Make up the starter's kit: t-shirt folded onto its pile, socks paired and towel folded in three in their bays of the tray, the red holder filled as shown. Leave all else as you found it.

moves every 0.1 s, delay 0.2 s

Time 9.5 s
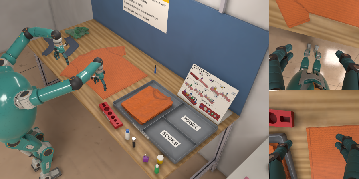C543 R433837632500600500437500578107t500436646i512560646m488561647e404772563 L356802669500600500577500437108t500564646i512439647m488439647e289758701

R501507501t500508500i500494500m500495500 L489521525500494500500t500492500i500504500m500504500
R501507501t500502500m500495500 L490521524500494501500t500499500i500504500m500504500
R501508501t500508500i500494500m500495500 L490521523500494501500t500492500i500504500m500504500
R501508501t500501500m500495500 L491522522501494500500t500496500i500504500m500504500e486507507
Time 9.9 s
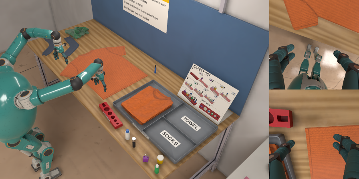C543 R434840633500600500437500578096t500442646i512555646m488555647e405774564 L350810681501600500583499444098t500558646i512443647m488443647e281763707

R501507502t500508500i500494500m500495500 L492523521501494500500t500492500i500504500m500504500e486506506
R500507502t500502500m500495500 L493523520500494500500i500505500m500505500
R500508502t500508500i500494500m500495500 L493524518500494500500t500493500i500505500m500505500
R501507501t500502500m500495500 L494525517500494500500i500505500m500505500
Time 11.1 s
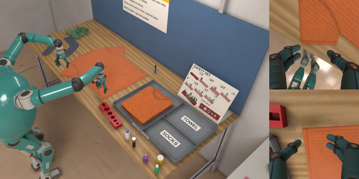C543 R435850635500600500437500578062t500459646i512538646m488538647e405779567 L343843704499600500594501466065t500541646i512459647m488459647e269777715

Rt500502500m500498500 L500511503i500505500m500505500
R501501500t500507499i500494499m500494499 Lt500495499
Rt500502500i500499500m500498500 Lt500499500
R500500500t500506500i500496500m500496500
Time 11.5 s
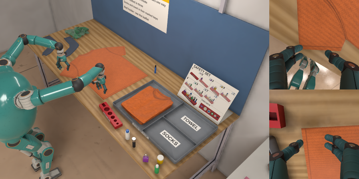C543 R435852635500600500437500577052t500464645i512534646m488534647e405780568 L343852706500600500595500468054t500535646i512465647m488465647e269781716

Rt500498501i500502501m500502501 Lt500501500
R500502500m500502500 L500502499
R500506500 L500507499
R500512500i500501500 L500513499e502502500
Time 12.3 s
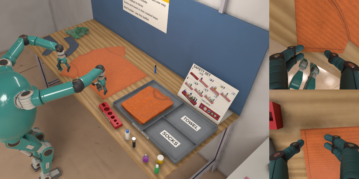C543 R435857635500600500437500577050t500466646i512533647m488533646e405783568 L343857706500600500595500468051t500534646i512467647m488467647e270783716

R500512500 L499512500
R500507500 L500508500
hold
hold
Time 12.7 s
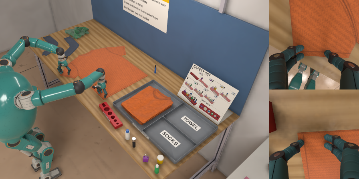C543 R435864635500600500437500577050t500466646i512533647m488533646e406786569 L343864705500600500595500468051t500534646i512467647m488467647e271786716

hold
R500502500 L500501500
R500503500 L500502500
Rt500500499 L500502500
L500501500
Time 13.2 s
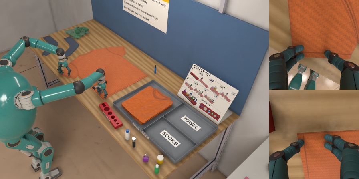C543 R435865635500600500437500577050t500466646i512533647m488533646e406787569 L343865705500600500595500468051t500534646i512467647m488467647e271787716

hold
hold
R500503500 L500501500
R500504500t500500501 L500502500
hold
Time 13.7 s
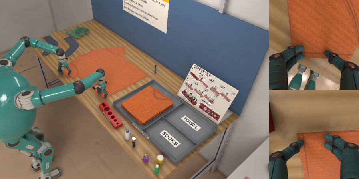C543 R435865635500600500437500577050t500466645i512533647m488533646e405787569 L343865705500600500595500468051t500534646i512467647m488467647e271787716

hold
Rm500501501
hold
Ri500501500
hold
hold
R500505499 L501502500
R500506499 Li500501500
L501502500m500501500
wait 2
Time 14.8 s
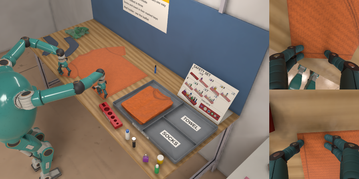C543 R435865635500600500437500578050t500466645i512533647m488533647e405787569 L343866705500600500595500468050t500534646i512467647m488467647e271787716

R499505500t500502500i500498500m500499500 L501503500t500498500i500502500m500502500
R498503501t500504500i500497500m500497500 L502503500t500496499i500503499m500503499
R498503502t500510498i500493499m500492499 L503503500t500490498i500508499m500508499
Rt500517496i500488497m500487497 L503503500t500484496i500512498m500512498
R499503501t500521494i500484496m500483496 L502502500t500480494i500516496m500516496
R498502501i500486497m500486497 L502502499t500484495i500514497m500514497
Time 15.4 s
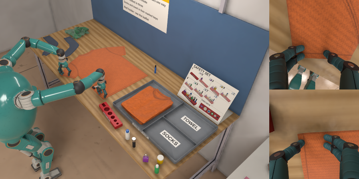C543 R434865635500600500437500578044t500469645i512530646m488530647e405787569 L344866705500600500595500468044t500530645i512470646m488470646e272787716

R498501502t500508499i500491499 L503501499t500491499i500509499m500509499
R499500502t500501501i500497500m500496500 Lt500499502i500503501m500503501
R499500502t500496503i500501502m500501502 L502500500t500503503i500500502m500500502
Rt500492504i500505503m500505503 L502500499t500503503
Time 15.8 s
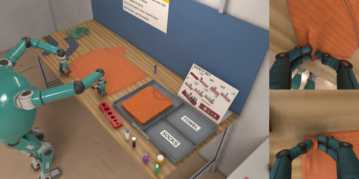C543 R433866636500600500437500577009t500489640i512515643m488515643e405787570 L345867704500600500595500468009t500511640i512485643m488486643e273788715

R498501502t500490504i500507503m500507503 L502501499t500504502i500498501m500498501
Rt500493503i500504502m500505502 L502501499t500506503i500497502m500496502
R498502502t500495502 L502501500t500507502i500495502m500495502
Rt500499502i500499501m500500501 L503501500t500504502i500496502
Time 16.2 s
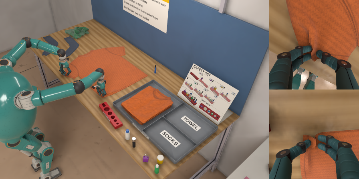C543 R433865637500600500437500578017t500483644i512518646m488517645e405787570 L345866704500600500595500468011t500514643i512485645m488485645e274788715

R499503502t500502500i500497500m500498500 L502502499t500499500i500500501m500501500
R498503502t500509497i500493498m500493498 L502503499t500494499i500504499m500504499
R498503502t500515494i500488496m500488496 L502503500t500490497i500508498m500508498
R499503502t500516493i500487495m500487495 L502502500t500486494i500511496m500511496
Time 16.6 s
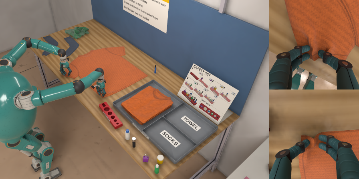C543 R433865638500600500437500577021t500481645i512519647m488518646e405787571 L346866704500600500595500468019t500518645i512482646m488482646e275788715

R499501502t500512495i500489496m500489496 L502502499t500487494i500510496m500511496
R498500502t500508497i500493498m500492498 L503501499t500490496i500509497m500509497
Rt500507498i500495499
R499501502t500508497i500495499m500491497 L502500499t500491496i500508497m500508497
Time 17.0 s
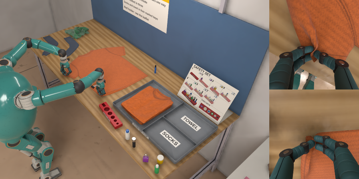C543 R432866638500600500437500577000t500494640i512507643m488508643e405787572 L347867703500600500595500468000t500506641i512491643m488491643e276788715

R498501502t500509496i500495498m500490496 L502500499t500489495i500510497m500510497
Rm500490497 L502501500
Rt500508497i500497499m500491497 Li500509497m500509497
Rt500507497m500492497 Lt500490496
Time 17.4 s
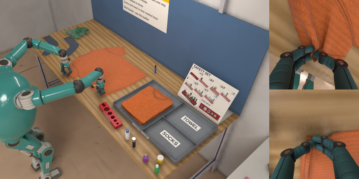C543 R431866639500600500437500577000t500495641i512503642m488508644e405787572 L348867703500600500595500468000t500506641i512492644m488492644e276788715

R500501500t500509496i500495499m500490497 L500501500t500488494i500510496m500510496
Rt500512494i500493497m500488495 Lt500487493i500511495m500511495
Rt500513494i500492497m500487495 Lt500486493i500512495m500512495
hold
Rt500513493m500486494
Rt500514493i500492496 Lm500513495
Rm500485494 Li500512495
Lt500485492
Lm500513494
Li500513495
Rt500514492
Li500513494
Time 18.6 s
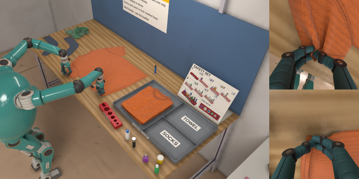C543 R431865639500600500437500577000t500496642i512502643m488508645e405787572 L348866703500600500595500468000t500505643i512493645m488492645e277788714

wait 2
R500500500 L500499500
R500497500 L500496500
R499494500 L500493499
R499491499 L499491499
R498490499 L498490498
R497490498 L498489498
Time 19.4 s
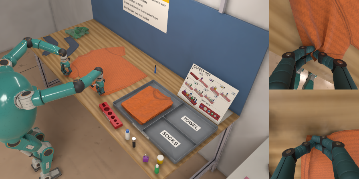C543 R431863639500600500437500577000t500496642i512502643m488508645e405786571 L348864703500600500595500468000t500505643i512493645m488492645e276787715

R497491498 L497490498
R497493497 L496492497
R496495497 L497495497
R497496498 L498497498
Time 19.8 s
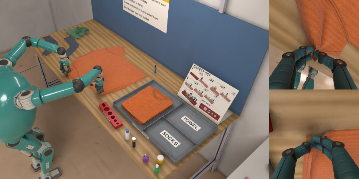C543 R430859638500600500437500577000t500496642i512502643m488508645e405784570 L347860702500600500595500468000t500505643i512493645m488492645e275785715

L499498499
hold
hold
hold
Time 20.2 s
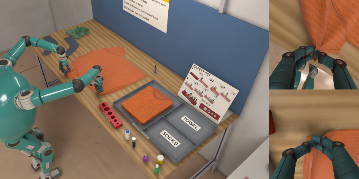C543 R429858638500600500437500577000t500496642i512502643m488508645e405782569 L346858701500600500595500468000t500505643i512493645m488492645e274784715

R498501496 L497501497
R495501493 L493501494
R492500489 L489500492
R489500486 L487500490
R488500485 L485500488e491494501
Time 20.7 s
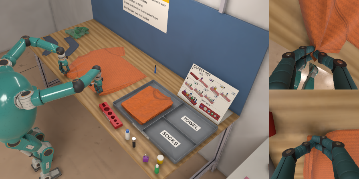C543 R428858636500600500437500578000t500496642i512502643m488508645e406782567 L345859700500600500595500468000t500505643i512493645m488492645e273784715

R488500484 L484500488
R488500484 L485499488
R488501484 L485500488
R488500484 L485500488
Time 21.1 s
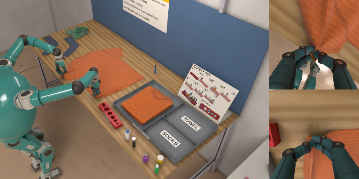C543 R423858630500600500437500577000t500496642i512502643m488508645e407779559 L338858695500600500595500468000t500505643i512493645m488492645e268782716

R488500483e500492485 L484500487
R488500483 L484500487
R487500484 L484500488
R488500484499500501500 L485500488
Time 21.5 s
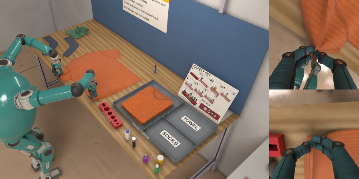C543 R417858622500600500437500577000t500496642i512502643m488508645e407776552 L332858690500600500595500468000t500505643i512493645m488492645e264781716

R488500484 L485500488
R488501484 L485500488
R488501484 L484500487
R488500484 L484500487
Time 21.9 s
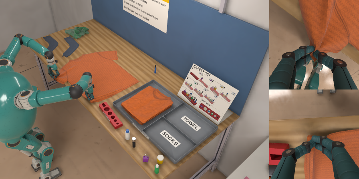C543 R412859615500600500437500577000t500496642i512502643m488508645e407775545 L325858685500600500595500468000t500505643i512493645m488492645e259781717

R487500484 L485500488
R489500485 L486500489e495496499
R490501486 L487500490e493495500
R492500489 L490500493
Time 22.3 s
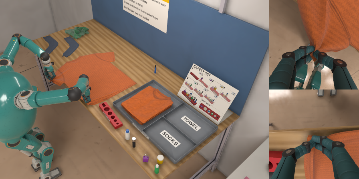C543 R406859608500600500437500577000t500496642i512502643m488508645e406774538 L318858679500600500595500468000t500505643i512493645m488492645e256780717

R495500493 L494500495
R498501497 L497501497
hold
R500500500
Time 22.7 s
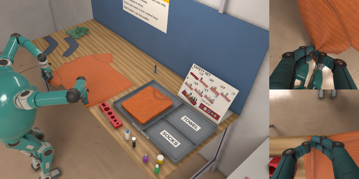C543 R403859603500600500437500577000t500496642i512502643m488508645e406773534 L313858676500600500595500468000t500505643i512493645m488492645e254779717

hold
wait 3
R500499500 L501496501500501500500
R501497500 L502491502501502500500
R502495501 L504487503501504499500
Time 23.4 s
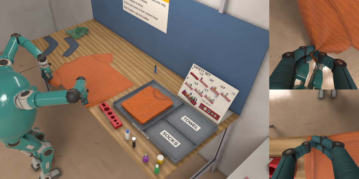C543 R403859603500600500437500577000t500496642i512502643m488508645e406773534 L313859675500600500595500467000t500505643i512493645m488492645e254779717

R503495502 L505484504501505499500
R504494503 L507482506501505500500
R504494503 L509481507501506500500
R505494503 L511481508502507499500
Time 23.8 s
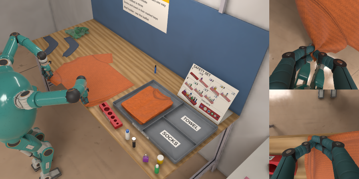C543 R404857604500600500437500577000t500496642i512502643m488508645e405772534 L315852677501600501592500462000t500505643i512493645m488492645e253777716

R506494503 L511481509502507499500
R506494504 L512482509502507500500
R507494505 L514483510502507500500
R507495505 L515485512501506499500
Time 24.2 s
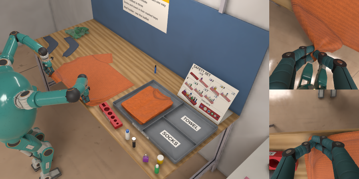C543 R406854605500600499437500577000t500496642i512502643m488508645e405772535 L320844681502600504588500452000t500505643i512493645m488492645e254774716

R507496505 L515486512501506499500e506494499
R508496505 L516487513502507500500e508494499
R509497505m500484493 L517488513502507499500e509495498
R509498505 L518490514502506499500
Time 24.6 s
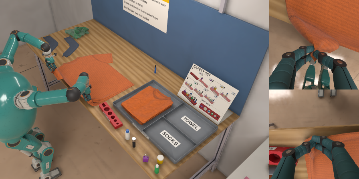C543 R409852607500600500437500577000t500496642i512502643m488508645e406771536 L326837686503600506583500444000t500505643i512493645m488492645e256772715

R509498506501500499500 L518491515502506499500
R509498506 L519492515502507499500
R510498506 L519493515502507499500
R510499506 L520495516502507500500
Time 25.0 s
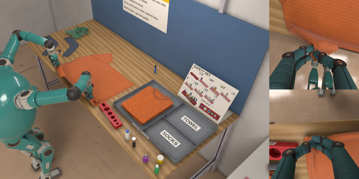C543 R413851610500600500437500577000t500496642i512502643m488508646e406772538 L334833692505600508577501436000t500505643i512493645m488492645e261770714

R510500506 L520497516502507500500
R510500506e500498509 L520498516502506499500
R510500507 L520499516502506499500
R510500507 L520501516501507499500
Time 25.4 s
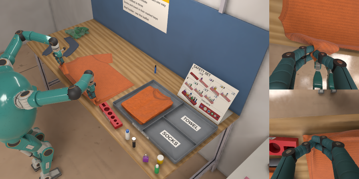C543 R418851613500600500437500577000t500496642i512502643m488508646e406772541 L343831699506599510569503428000t500505643i512493645m488492645e266771714

R510503506 L520504516501507499500
R510502506 L520504516502507499500m500514494
R510503506 L520505516502506499500
R510503506 L519507516502506499500
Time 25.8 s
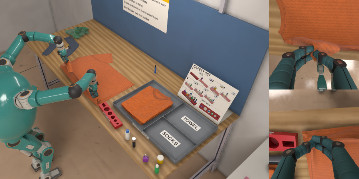C543 R422851616500600500437500577000t500496642i512502643m488508646e406772545 L352831706509599511562503421000t500505643i512493645m488492645e273773713

R509504506 L519508516502507499500
R509504506 L519509515502507499500
R509504506 L518511514502507499500
R509505505 L517513514502507499500
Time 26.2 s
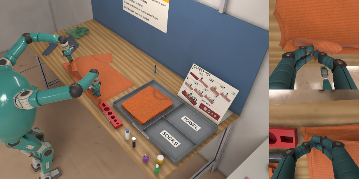C543 R426852618500600500437500577000t500496642i512502643m488508646e407774548 L361834713511599512553505415000t500505643i512493645m488493645e279776712

R508506505 L517513514502506499500
R508506505 L516514513502506499500
R508506505 L515516512502507499500t500484492
R507506504 L515517511502507499500
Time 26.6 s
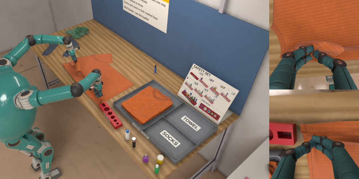C543 R430855621500600500437500577000t500496642i512502643m488508646e407777552 L369840719513598513545506411000t500505643i512493645m488493645e286780710

R507506504 L514517510502507499500i500513494
R506507504 L512519510502506499500t500484491
R506507503 L511520509502506500500
R505507503 L510520508502507499500i500514494
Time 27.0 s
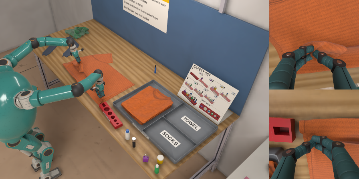C543 R433857623500600500437500577000t500496642i512502643m488508646e407779555 L375848724515598514535508407000t500505643i512493645m488492645e291785708

R504507503 L508520507502507499500
R504507502i500492496 L507518506502506499500
R503506501 L505516505501505499500m500515493
R502504501i500492496 L504512503501504500500
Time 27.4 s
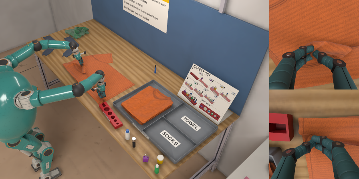C543 R435860624500600500437500577000t500496642i512502643m488508646e407781557 L380857728518597515525510404000t500505643i512493645m488492645e295791706

R501503501 L502508501
L501505500
L500502500
hold
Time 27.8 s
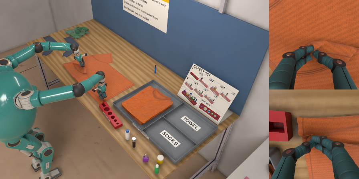C543 R436862624500600500437500577000t500496642i512501643m488508646e407783558 L381861729519597515521511403000t500505643i512493645m488492645e297794705

hold
L500500500500501500500
Rt500509495i500496498m500489495 Lt500489495i500510496m500510496
Rt500498501i500505502m500498499 Lt500501499i500500499m500501499
R501500500t500491503i500511504m500504501 Lt500509502i500494501m500495501
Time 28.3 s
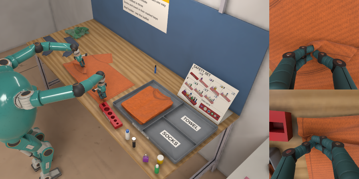C543 R436862624500600500437500577000t500496642i512501643m488508646e407783558 L381862729519597515521512403000t500505643i512493645m488492645e297794705

R501500501t500489503i500511503m500506501 L501500501t500510502i500493501m500494501
R501501501t500486503i500511502m500509501 L501501501t500513502i500491501m500491501
R501501501t500494501i500506500m500505500 L501501500t500507501i500494501m500494501
Rt500494500i500506500m500506500 L501501501t500505500i500494500m500494500
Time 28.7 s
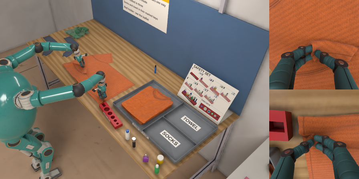C543 R436862624500600500437500577004t500489644i512510646m488511646e407783559 L381862729519597515520512403005t500511644i512489646m488489646e298794705

R501501501i500505500 Lt500503500i500496500m500495500
Rt500495500i500506500m500505500 L501500501t500504500i500495500m500495500
Rm500504500 Lt500504500i500496500m500496500
R501500501t500495500i500505500m500505500 L501500501t500505500i500495500m500495500
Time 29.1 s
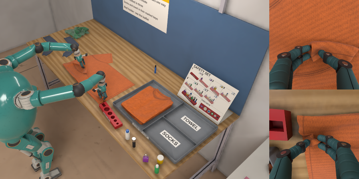C543 R437863625500600500437500577019t500481645i512517646m488518646e407783559 L382862729519597515520511403020t500519645i512482646m488482646e298795704

R502500501 L501501501
R505500504 L504500501501500498500
R508498507 L506499502502500497500m500499500
R511495510 L508497504504500495500
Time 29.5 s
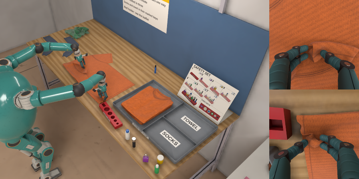C543 R437863625500600500437500577030t500476645i512523646m488523646e407784560 L382862730519597515520511403031t500524645i512477646m488477647e299795704

R513491510 L509495504505500494500
R512484510 L507491504505500494500e495492504
R510478508t500499500i500501500m500501500 L505486505505500495500
R507477506 L502479505503500496500
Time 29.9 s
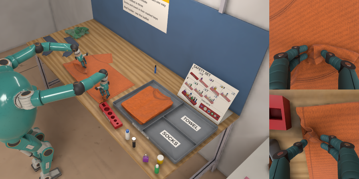C543 R442860629500600500437500577032t500475645i512524646m488524647e406785565 L386861731525595520521515403032t500525645i512476647m488476647e298795704

R504478503t500498500i500503500m500503500 L500474505502499497500t500502500i500498500m500498500
R502481502 L498476504500497498500
R502483502t500497500i500503500m500503500 L497479502498495499500t500503500i500497500m500497500
R501484502 L497481501497495500500
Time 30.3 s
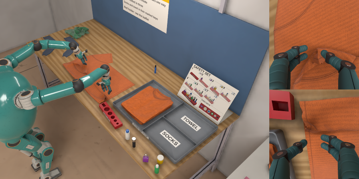C543 R445851632500600500437499577034t500474645i512525646m488525647e405782569 L387852733531592525523519404033t500526645i512476647m488476647e295789706

R500484502t500497500i500503500m500503500 L497481500497495501500t500503500i500497500m500497500
R500484501 L495482499497495500500
R500486501t500497500i500504500m500503500 L494484499497495500500t500504500i500496500m500496500
R500487502 L493485498497495500500
